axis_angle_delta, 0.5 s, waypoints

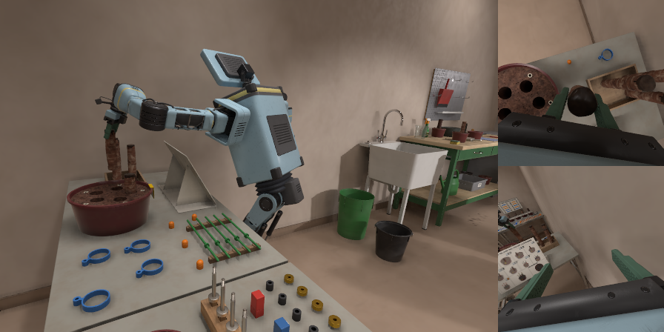R 293 -448 1214, 77 54 -35, 58 -82 0, 110. L 499 529 1089, 32 18 -93, 50 -86 0, 45. Base. Camera -694 1283 1301, 49 -84 -25, -86 -51 4

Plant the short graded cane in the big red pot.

right position: 0.0 0.0 0.0; rotation: 0.55 0.83 -0.08 0.1
left position: -8.2 8.8 0.7; rotation: -0.01 0.00 1.00 12.9; gripper: 3.5
base: 0.0 0.0 0.0
